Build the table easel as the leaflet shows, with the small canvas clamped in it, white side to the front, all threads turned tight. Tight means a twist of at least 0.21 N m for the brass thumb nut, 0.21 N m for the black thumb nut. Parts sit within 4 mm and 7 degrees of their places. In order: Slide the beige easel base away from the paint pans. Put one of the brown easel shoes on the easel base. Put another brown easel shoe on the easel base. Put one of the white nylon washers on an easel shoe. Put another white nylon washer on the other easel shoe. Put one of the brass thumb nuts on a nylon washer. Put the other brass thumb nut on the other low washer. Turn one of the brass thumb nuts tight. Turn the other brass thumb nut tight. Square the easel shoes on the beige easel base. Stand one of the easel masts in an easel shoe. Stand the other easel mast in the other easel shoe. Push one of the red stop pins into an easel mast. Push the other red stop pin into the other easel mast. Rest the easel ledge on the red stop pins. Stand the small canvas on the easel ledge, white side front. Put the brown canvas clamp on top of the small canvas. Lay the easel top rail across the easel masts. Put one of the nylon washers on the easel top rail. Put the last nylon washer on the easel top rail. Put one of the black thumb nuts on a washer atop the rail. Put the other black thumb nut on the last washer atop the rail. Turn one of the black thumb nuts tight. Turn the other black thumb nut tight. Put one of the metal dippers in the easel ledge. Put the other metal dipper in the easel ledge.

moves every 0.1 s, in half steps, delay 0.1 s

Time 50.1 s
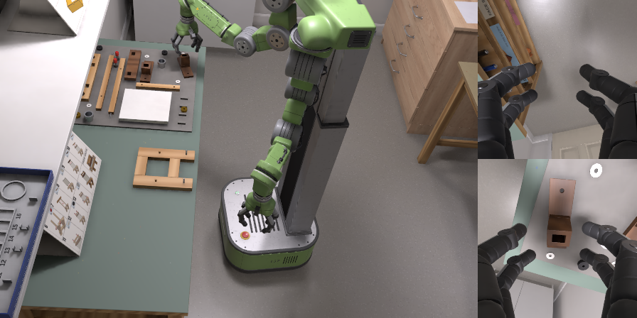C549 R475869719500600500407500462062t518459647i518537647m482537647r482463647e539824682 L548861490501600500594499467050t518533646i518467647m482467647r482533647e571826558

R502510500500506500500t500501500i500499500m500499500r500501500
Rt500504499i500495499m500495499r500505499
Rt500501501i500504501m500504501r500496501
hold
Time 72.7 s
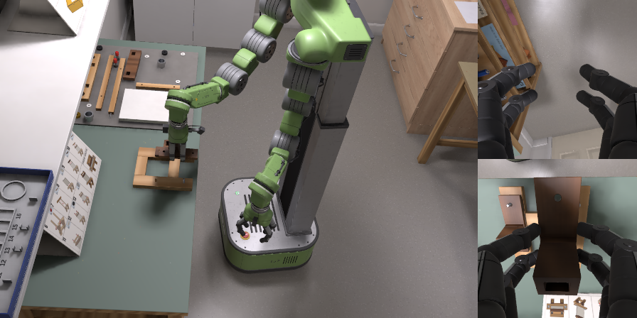C549 R478860560500600503502503400037t518475646i518528646m482528646r482474646e522818617 L548877490501600500594499467050t518533646i518467647m482467647r482533647e572840558

R503542504e500542498 L503542504e500546498
R502538502e500540498 L501538504e500542498
R500526502e497534496 L500528502e500532498
R500512502e497518496 Le500516498
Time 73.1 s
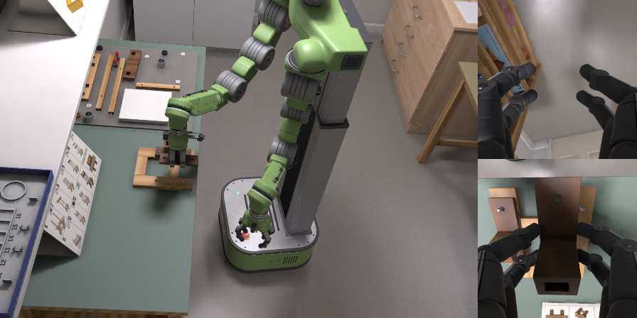C549 R478869560500600503502503400037t518475646i518528646m482528646r482474646e522827617 L548886490501600500594499467050t518533646i518467647m482467647r482533647e572849558

L502502502
hold
hold
hold
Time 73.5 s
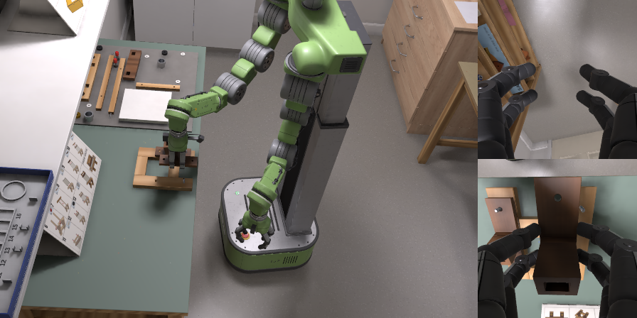C549 R478870560500600503502503400037t518475646i518528646m482528646r482474646e522830617 L548887490501600500594499467050t518533646i518467647m482467647r482533647e572851558

R494488491
R486484478
R474510464
R469544456
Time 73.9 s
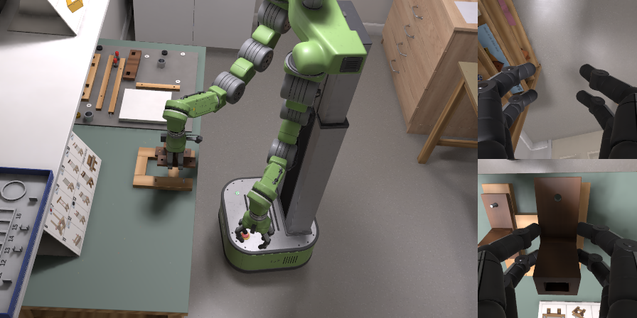C549 R476868557500600503502503400037t518475646i518528646m482528646r482474646e521827615 L548887490501600500594499467050t518533646i518467647m482467647r482533647e572851558

R476556465
R489548481
R497528494
R502508502
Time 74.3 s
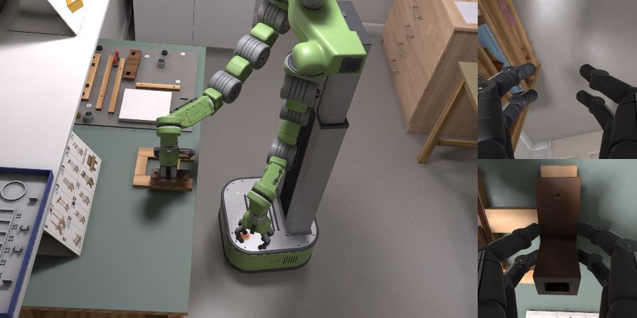C549 R471879550501600504502504400037t518475646i518528646m482528646r482474646e517821610 L548887490501600500594499467050t518533646i518467647m482467647r482533647e572851558

hold
hold
Rr500533487
hold
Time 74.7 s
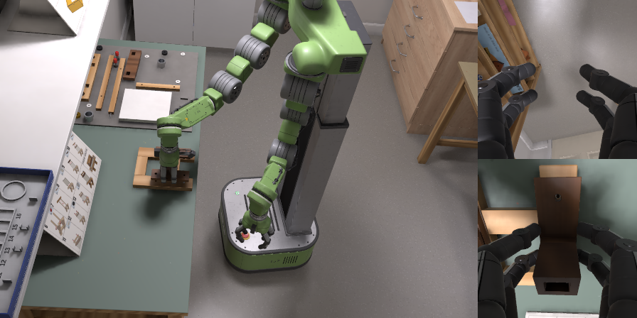C549 R471879550500600503502503400037t518475646i518528646m482528646r482474646e517822610 L548887490501600500594499467050t518533646i518467647m482467647r482533647e572851558

R500498502
R501498504
hold
hold
hold
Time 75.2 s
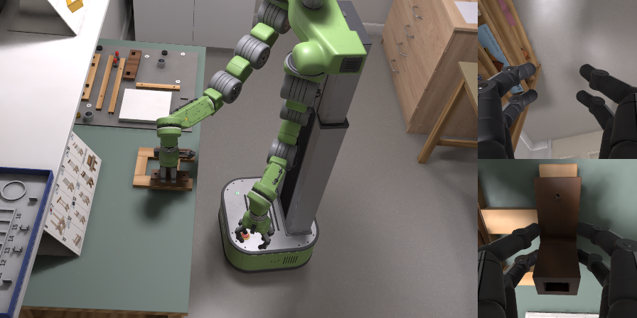C549 R471880550500600503502503400037t518475646i518528646m482528646r482474646e517822610 L548887490501600500594499467050t518533646i518467647m482467647r482533647e572851558

R503506504500500502500
R503514504
R503516504502502502500
R500512502
